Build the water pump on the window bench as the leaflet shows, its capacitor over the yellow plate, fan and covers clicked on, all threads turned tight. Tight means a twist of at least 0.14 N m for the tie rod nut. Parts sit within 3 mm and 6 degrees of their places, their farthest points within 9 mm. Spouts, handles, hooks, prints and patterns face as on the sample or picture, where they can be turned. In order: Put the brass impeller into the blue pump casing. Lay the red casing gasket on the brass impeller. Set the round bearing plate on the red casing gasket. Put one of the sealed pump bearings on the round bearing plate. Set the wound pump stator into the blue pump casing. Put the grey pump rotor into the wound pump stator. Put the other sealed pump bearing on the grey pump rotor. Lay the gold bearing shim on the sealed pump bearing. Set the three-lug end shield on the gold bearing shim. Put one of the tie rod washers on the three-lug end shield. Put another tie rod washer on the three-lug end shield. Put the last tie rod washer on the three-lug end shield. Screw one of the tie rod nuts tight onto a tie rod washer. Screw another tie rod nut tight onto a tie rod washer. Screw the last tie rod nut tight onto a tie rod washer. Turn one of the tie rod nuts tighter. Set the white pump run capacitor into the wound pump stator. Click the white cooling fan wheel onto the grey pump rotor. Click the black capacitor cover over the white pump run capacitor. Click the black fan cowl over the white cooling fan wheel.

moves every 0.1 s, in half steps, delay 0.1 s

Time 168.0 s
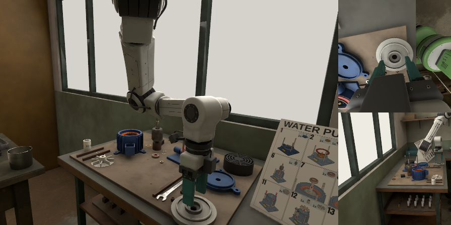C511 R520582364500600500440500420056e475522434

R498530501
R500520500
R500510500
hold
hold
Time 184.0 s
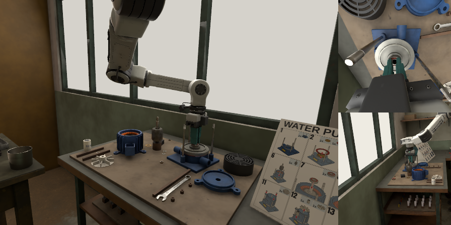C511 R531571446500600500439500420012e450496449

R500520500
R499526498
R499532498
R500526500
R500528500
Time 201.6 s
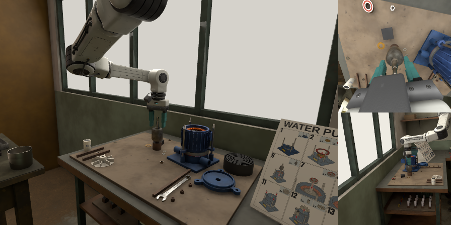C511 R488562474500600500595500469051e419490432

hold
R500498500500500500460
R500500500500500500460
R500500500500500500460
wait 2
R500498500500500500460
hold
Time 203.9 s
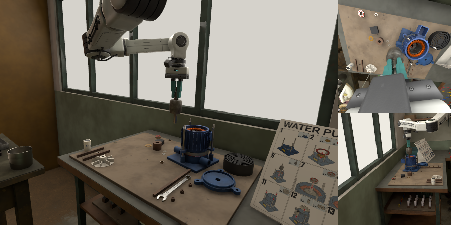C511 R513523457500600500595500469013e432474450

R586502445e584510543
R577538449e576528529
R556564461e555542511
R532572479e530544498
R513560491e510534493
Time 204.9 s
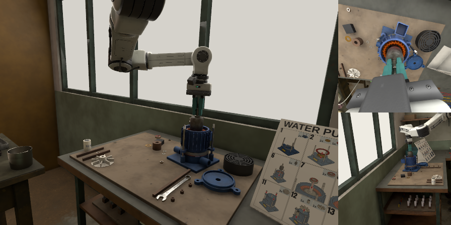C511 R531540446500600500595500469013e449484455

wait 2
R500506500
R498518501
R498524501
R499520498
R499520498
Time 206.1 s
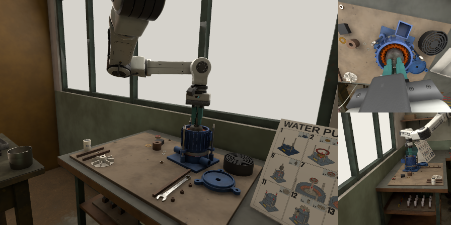C511 R531552446500600500595500469013e449491452

R500530500e501510494
R500536500e501512494
R500530500e501512494
R500524500e501512494
R500526500e501512494
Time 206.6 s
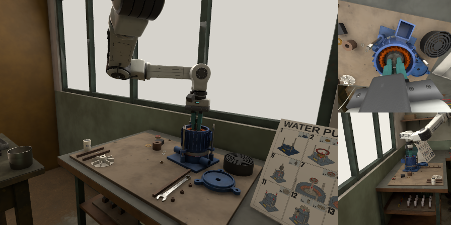C511 R531556446500600500595500469013e449492451

Re499510496
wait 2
R500514500
R499504498
R499500498
R500496500
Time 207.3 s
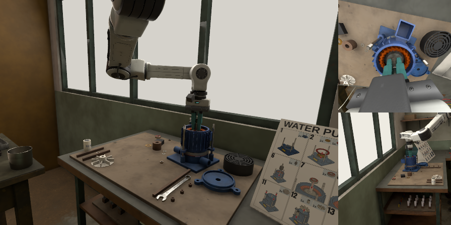C511 R531556446500600500595500469013e449492451

R500494500
hold
hold
R500500500500502500516
hold
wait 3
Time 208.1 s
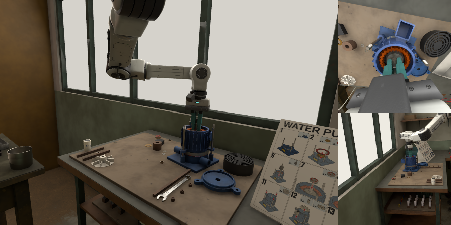C511 R531556446500600500595500468014e449492451

hold
hold
hold
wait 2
R499480498500500500518
R499458498
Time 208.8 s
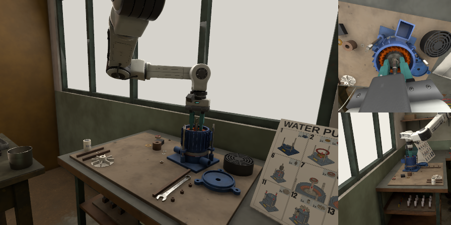C511 R531556446500600500595500468029e449491451

R500434500
R499424506e500460517
R485438523
R470464547
R458492568
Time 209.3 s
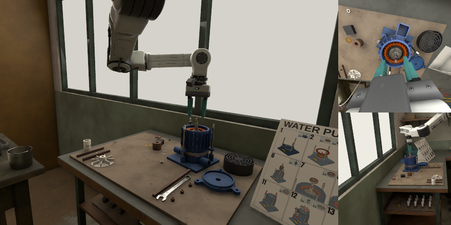C511 R529540449500600500595500468047e445483454

R450514581
R445530585e459494481
R445536585e465496483
R449540582e474502485
R450544581e482508486
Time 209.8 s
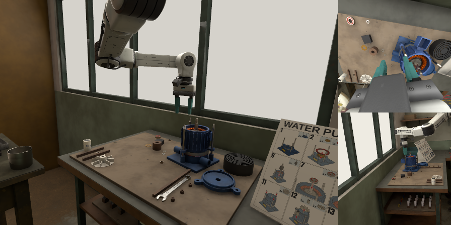C511 R516545471500600499595500468047e436482449

R450548581e490510490
R449550579e494512492
R451550578e502514496
R452552577e509514498
R454554576e516516501
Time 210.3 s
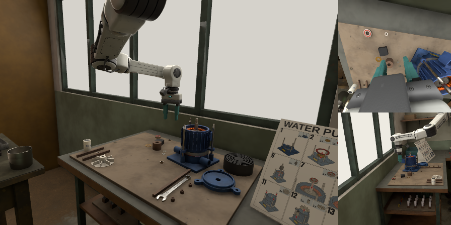C511 R502559493500600499595500468047e435485448

R456558575e524518505
R456560572e530522508
R459562570e539522509
R467558556e540522508
R475552541e538520507
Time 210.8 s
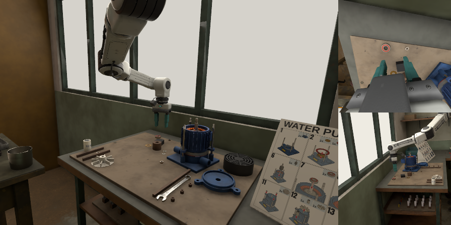C511 R490575512500600499595500468047e445491450

R488536524e527516503
R497520510e513508501
Re502502499
R500502500
hold
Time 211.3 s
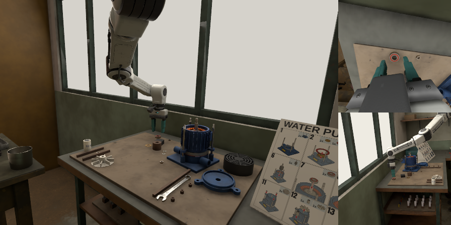C511 R487582517500600500595500468047e448493450

hold
hold
R500512500502498499500
R500526500
R500532500
R500526500
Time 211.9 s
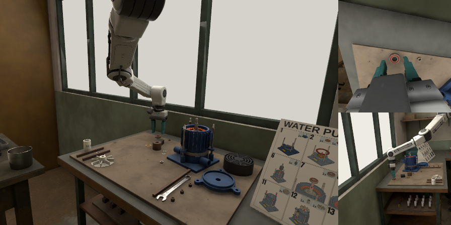C511 R487586517500600500595500469047e450496450

R500518500
R498510501
hold
hold
hold
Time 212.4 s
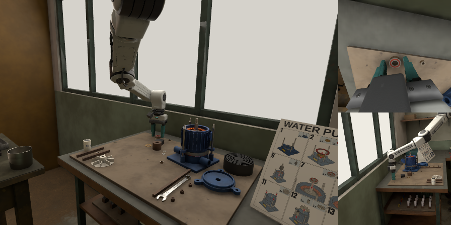C511 R487589517500600500595500469047e452497450

R500498500500500500460
R500498500500500500460
R500500500500500500460
hold
hold
R502498499500500500462
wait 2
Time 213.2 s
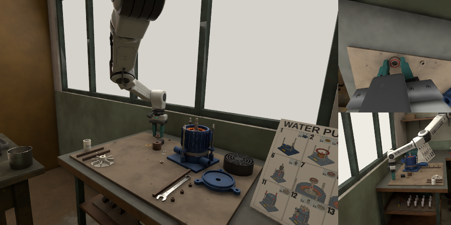C511 R488589517500600500595500469033e452497450

R500490497
R504474492
R512452479
R525436459e451470494
R535430442
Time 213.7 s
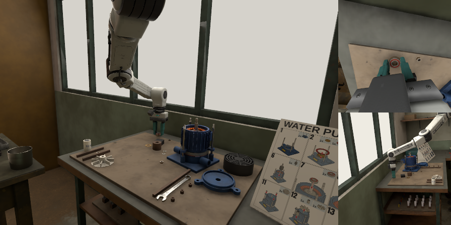C511 R489582514500600501595500469033e445493449

R540428433
R542432429
R544434428
R546436427e480474500
R546436427e488476504
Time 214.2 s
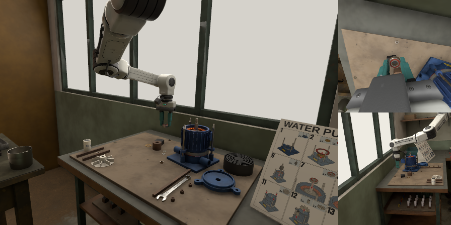C511 R500564496500600501595500469033e435487447

R549440425e494480505
R549442425e502482509
R549442422e505484511
R549444422e512486513
R549448422e519488516
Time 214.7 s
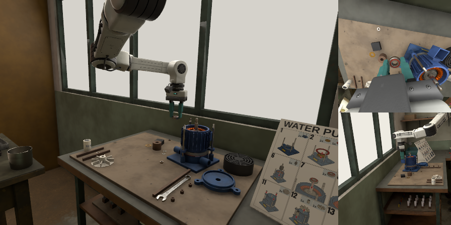C511 R513548475500600501595500469033e435482449

R551450421e526492518
R551456418e535496521
R553462417e544498522
R548478423e547504520
R538498437
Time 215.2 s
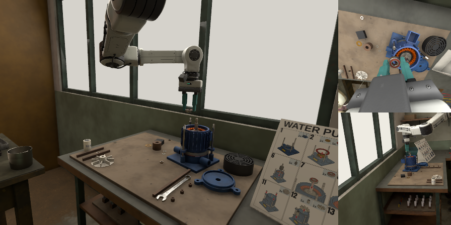C511 R527536453500600501595500469033e445481454

R526512458
R512516479
R502512493
hold
hold
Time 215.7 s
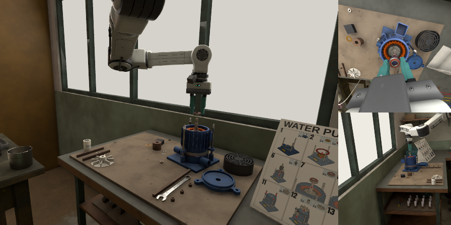C511 R531539446500600500595500469033e449484455

hold
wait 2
R498510501
R500522503
R501526502
R500522500
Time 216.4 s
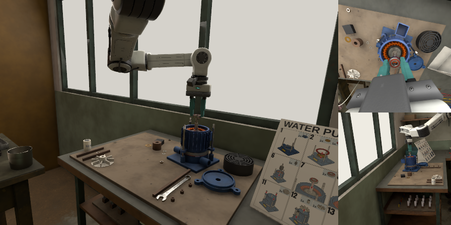C511 R531543446500600500595500469033e449486454

R499520498
R500520500
R500520500
R500520500
R500520500
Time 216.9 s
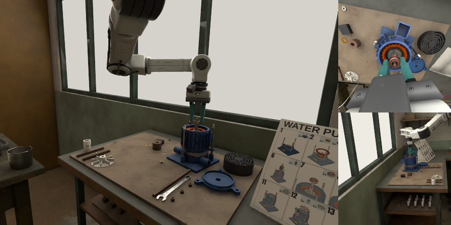C511 R531548446500600500595500469033e449489453

R500520500
R499516498
R499510498
R500504500
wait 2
R500504500500500500510
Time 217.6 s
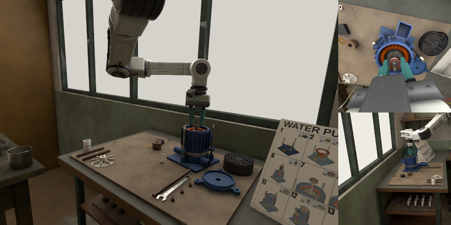C511 R531551446501600500595500469033e448490452

hold
hold
hold
hold
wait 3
R500492500e504490505
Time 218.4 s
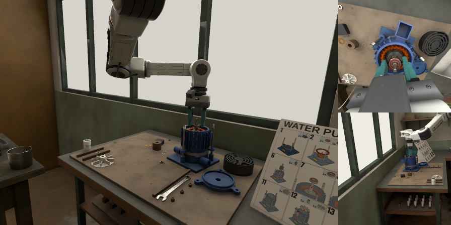C511 R531552446500600500595500469043e448491452

R499486498
R500486497
R500492500
R500496500
hold
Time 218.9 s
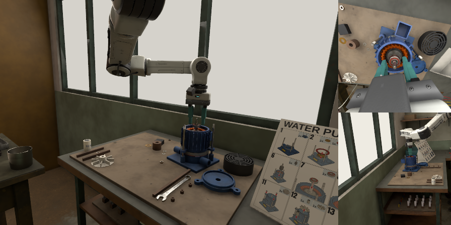C511 R531549446501600500595500469043e449489452

hold
hold
R500500500500500500476
hold
hold
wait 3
